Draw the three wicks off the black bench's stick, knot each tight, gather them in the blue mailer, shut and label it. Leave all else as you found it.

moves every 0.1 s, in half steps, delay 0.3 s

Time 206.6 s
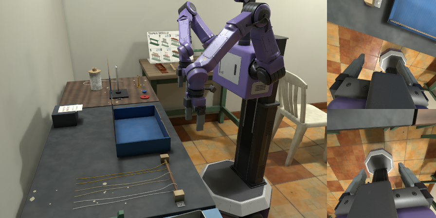C524 R531629600500600500466500594094e538530671 L532630496500600500466500594094e592523526

hold
R500494500 L500494500
R500480500e502482500 L500480500e502482500
R500460500e502464502 L500460500e502464500
R500444500e502448502 L500442500e502446500
R500436500e502440502 L500436500e502440500
R500442500e498440498 L500442500e498440500
R500458500e497452495 L500460500e496452499
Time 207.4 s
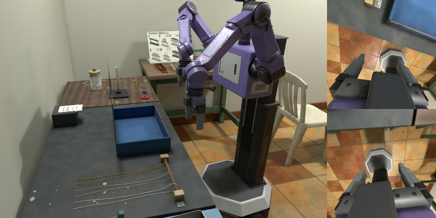C524 R531626600500600500466500594094e538527671 L532627496500600500466500594094e592520526

hold
hold
hold
hold
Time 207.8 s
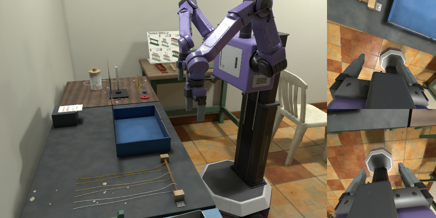C524 R531618600500600500466500594094e538519671 L532618496500600500466500594094e592512526

hold
B500500503
B500500510
B500500520
B500500531
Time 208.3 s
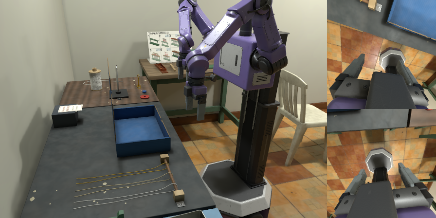C524 R531617600500600500466500594094e538518670 L532618496500600500466500594094e592511526

L502500498 B499500541
B499500551
R502500498 L504498499 B499500560
B499500567
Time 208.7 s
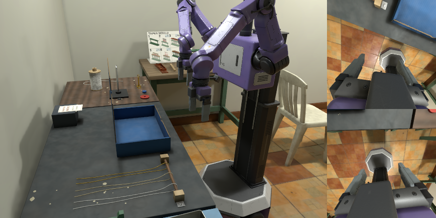C524 R531617594500600500461500592094e534518664 L539618492500600500461500592094e598511524

L502500498 B499500574
B499500579
B499500584
R500498498 B499500586
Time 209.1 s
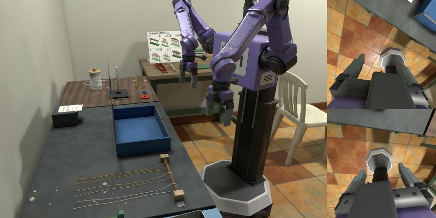C524 R535617580500600500446500584094e525518648 L560618480500600500446500584094e613511522

L502498500 B499500588
B499500589
B498500589
B499500586
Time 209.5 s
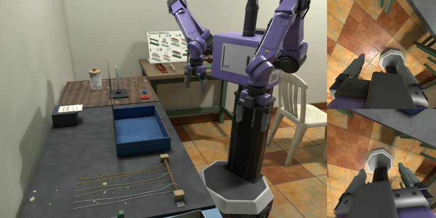C524 R544617561500600500428500569094e518518625 L591618469500600500428500569094e634511523

R502500502 B499500582
B499500578
B499500572
B499500565
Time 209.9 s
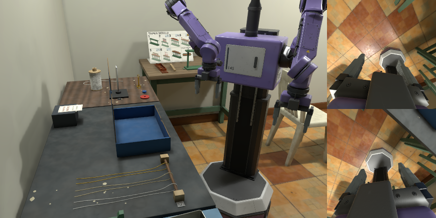C524 R557617544500600500413500550094e517518600 L626618467500600500414500550094e654511529

B499500556
L498500500 B499500548
R498500502 B500500538
L496500499 B500500528
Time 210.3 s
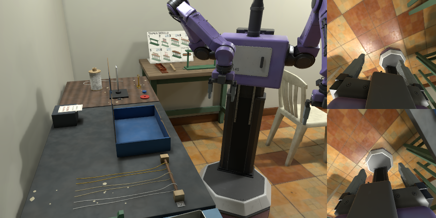C524 R571617533500600500405500532094e521518582 L653618471500600500405500533094e668511537

B500500517
L494500499 B500500508
R498500502 B507500502
B518500501
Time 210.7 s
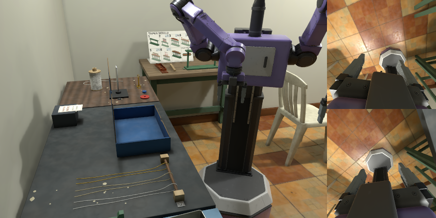C524 R579617529500600500403500523094e523518573 L666618474500600500403500523094e674511541

B531500502
B543500503
B554500504
B562500506
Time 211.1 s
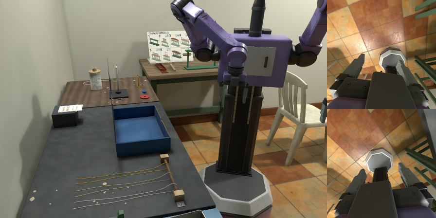C524 R578617526500600499402500522094e522518567 L666617472500600499402500522094e672511535

B567501507
B571501507
B572500506
B570500504
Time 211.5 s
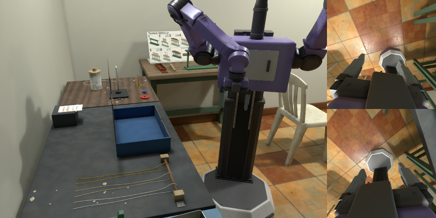C524 R574617503500600500402500521094e517518543 L663618450500600500402500521094e668511513

L500500500 B566500506
B560500507
B551500505
B540500504
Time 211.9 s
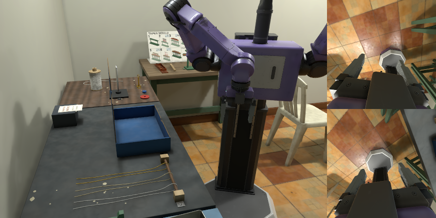C524 R570618474500600500402500519094e513518514 L660618423500600500402500519094e664511487

B528500503
B515500502
B505500498
B501500491
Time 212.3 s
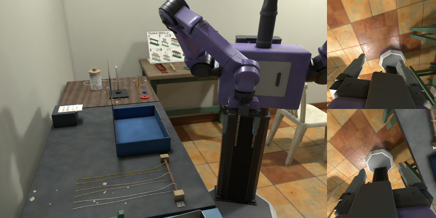C524 R568618455500600501402500518094e510518496 L658618405500600500402500518094e662511471

B501500482
B503500472
L497502495 B505500463
R496500497 B507500455
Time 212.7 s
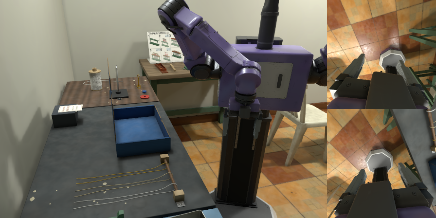C524 R567617454500600500402500519094e509518496 L656618403500600500402500519094e660511468

L496500499 B507500447
B508500440
B508500433
R498500502 B510500427
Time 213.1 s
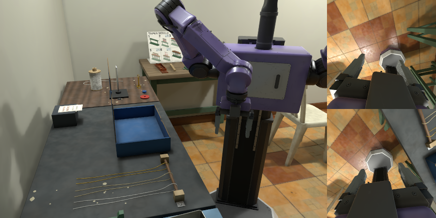C524 R558617456500600500404500529094e505518506 L642618396500600500404500529094e652511460

L496500499 B510499421
B511499417
B511499413
B512499412
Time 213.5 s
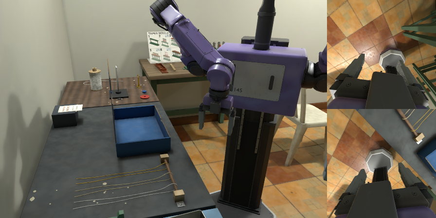C524 R543617463500600500411500546094e500518523 L614618388500600500411500546094e635511449

B512499409
B512499409
B512499409
R500500502 B512499411
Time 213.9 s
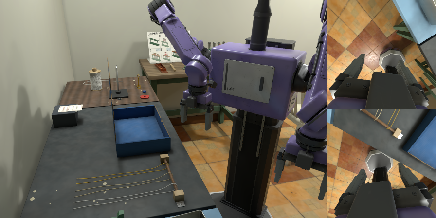C524 R527617476500600500425500566094e499518544 L578618386500600500425500566094e612511440

B512499413
B511499416
B511499420
B510499426
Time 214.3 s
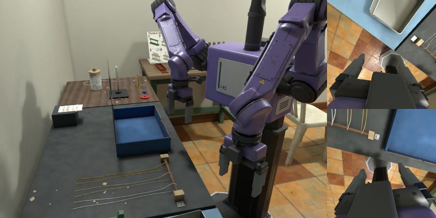C524 R513617492500600500443500582094e503518566 L541618393500600500443500582094e588511437

B509499432
B508500439
L502500498 B507500446
R502498498 B506500454
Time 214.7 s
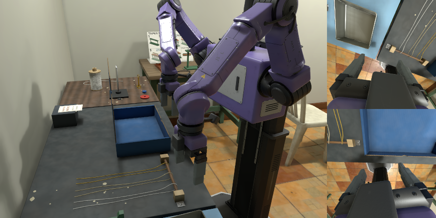C524 R505617510500600500463500593094e511518583 L511618407500600500463500593094e567511439

B505500462
L502500498 B504500471
R500500498 B503500480
B501500489
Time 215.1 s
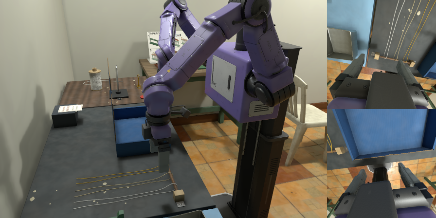C524 R502617522500600500476500597094e518518592 L493618419500600500476500597094e554511442

R500500498 L503498496
hold
hold
hold
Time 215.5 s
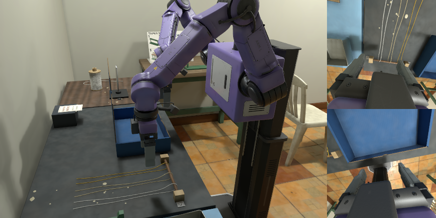C524 R502617526500600500481500598094e520518595 L487618424500600500481500598094e550511444

hold
R500500500
hold
hold
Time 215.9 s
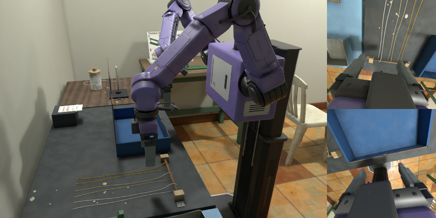C524 R502617526500600500481500598094e520518595 L488618423500600500481500598094e551511444

R499498496496500499460 L493504503500500500460
R494498489488500498460 L483508507500500500460
R489496480479498494467 L467516515500500502460
R485496469469498493500 L450524522500500502468
R480494460459496489500 L437530528
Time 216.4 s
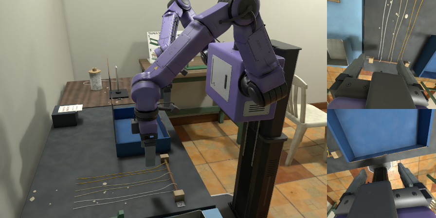C524 R502617525500600499481501598061e520518595 L487618423500600500481500598067e550512444

R479492456453496488500 L428534533500498502500
R477488454451496488500 L423536534
R476488451451496488500e469574564 L423538534499498504500
R476486451449496488500 L423538534
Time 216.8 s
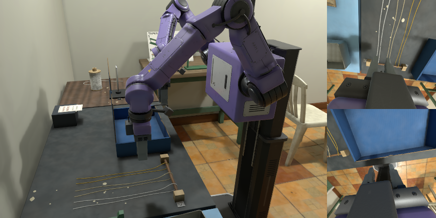C524 R500617521504599484480517597043e517524602 L480621426499600500481500598023e543516445

R476486451449496488500 L423538534499500504500
R475486453449498488500 L421538534499500504500
R475484453449498488500 L421538536499500504500
R475484453449496488500 L423538536499500504500
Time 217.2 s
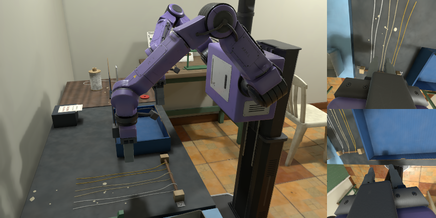C524 R496615513511591460480542589043e512535611 L469627431498600500480500598023e534523447

R475484455449496488500 L423538534499500504500
R475484455449496488500 L423538534499500504500
R475482457449498488500 L421538534499498504500
R475482457449498488500 L423538534499498504500
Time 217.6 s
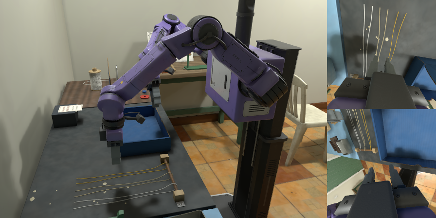C524 R493612506518577438482564574043e509547617 L457632437497600499480500598023e526532449

R475482457449498488500 L423538534499498504500
R476482460451498488500 L425536534
R478482462455498491500 L430534531499500504500
R481484470463498492500 L443528525499500504500
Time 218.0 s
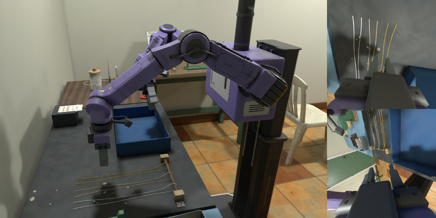C524 R489610500524557421486582555043e506560619 L445638442496600499480500598023e520543451

R485488479471500493500 L459520517
L476512512
R497496493490500498500
hold
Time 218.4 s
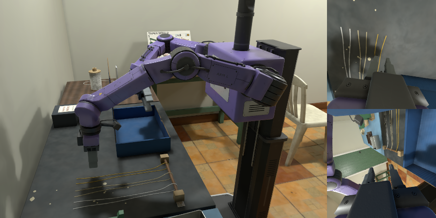C524 R485607494527537411490593535043e504571618 L435643446494600499479500598023e515556452

hold
hold
hold
L501512496500502500500
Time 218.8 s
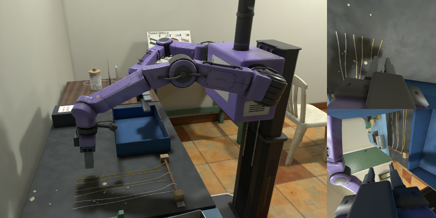C524 R485607493527531409491595529043e503573618 L433644447494600498479500598023e514558453

L501526492500506498500
L502548486501510496500
L501562484501512494500
L500562488
L499552492
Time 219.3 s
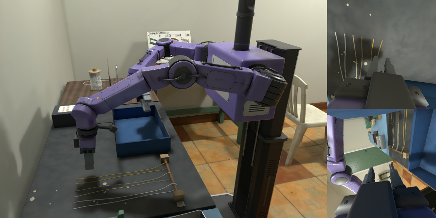C524 R485607493527531409491595529043e503573618 L433647447494600499481500598023e514561452

L501532496500502498500
hold
L500506500
hold
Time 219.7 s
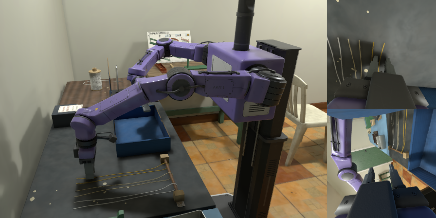C524 R485607493527531409491595529043e503573618 L433656445496600499485500599023e513569450

hold
hold
hold
L500504500
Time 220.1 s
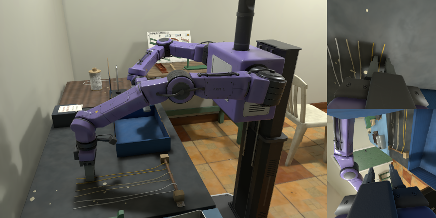C524 R485607493528531409491595529043e503573618 L433656445497600499485500599022e513570450

L500506500
L500510500
L500514500
L500500500
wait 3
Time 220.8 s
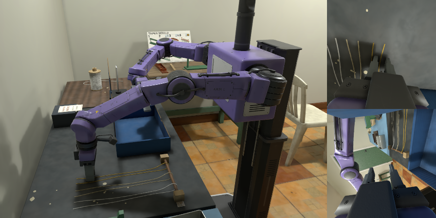C524 R485607493527531409491595529043e503573618 L433656445496600499485500599022e513571450

hold
hold
L500500500500500500478
hold
hold
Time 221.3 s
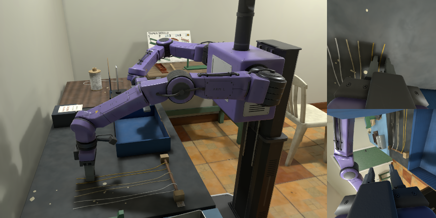C524 R485607493528531409491595529043e503573618 L433656445497600499485500599022e513570450

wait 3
L504486501499500504500
R500500498 L510466500499500508500
R501500494498500500500 L524434500500502514500
R502500488494498499500 L543406499499506518500
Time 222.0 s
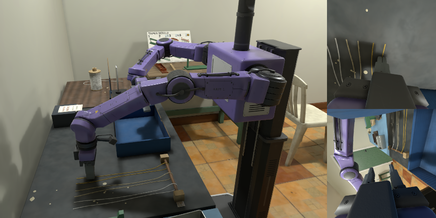C524 R485607493527531409491595529043e503573618 L433656445497600499485500599001e513570450

R504500476490496496500 L565386501499514520500
R505500468487494496500 L583378503501520520500
R505502460485494493500 L592376505501524520500
R503500456483494493500 L598376508501528520500
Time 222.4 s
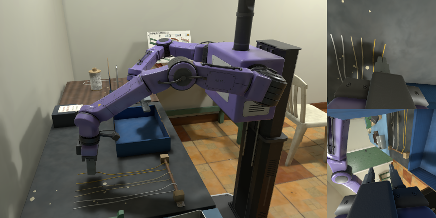C524 R485607492528529409491596528043e503574617 L436647445490599499487500599001e517549451

R504500454481494493500 L600376508501528520500
R506500454481494493500 L602376511501530518500
R505500456481494493500 L602376511501530518500
R505500458483496493500 L598380510501528518500
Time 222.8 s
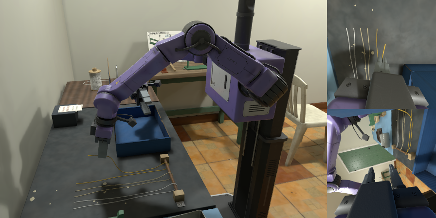C524 R485607486532522408493598520043e500580612 L449629445478598501499499600001e532525450

R504500464485496495500 L584398510501524516500
R503502470 L567418509502520512500
R502500478492498499500 L553434509501516508500
R501500482494498497500 L545446509501514504500e574484445
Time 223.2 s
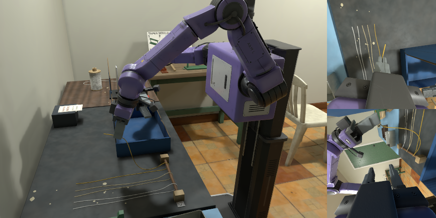C524 R486607480536511407496599511043e497586607 L464610447468595505513499599001e553510446

R501500484 L544448513503514505500e573512374
R503500482 L544444513503514507500e572546309
R503500480498500500500 L543436511505514509500e569576292
R503500480498500500500 L539428507502514512500e561592313
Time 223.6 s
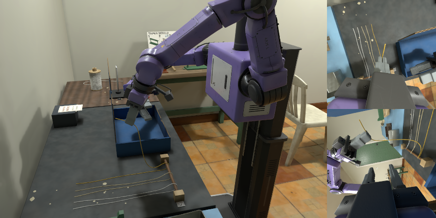C524 R486607476537507407498600506043e497589604 L473600448464593508522500598001e566506439

R505500481 L545416511502514512500e555606339
R505500481 L560400520504518515500e556616359
R506500477 L573384526506522515500e552618381
R507500473 L583374526507524517500e548612405
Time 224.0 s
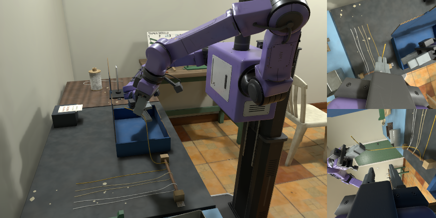C524 R487607473537506407498600505043e496589601 L480591450461591514530498595001e576517410

R507500469 L587370526507526517500e540592432
R507500469 L588370529508528515500e530574452
R508500461 L582372530508530515500e516558466
R513500445 L572374528508532515500e502546476
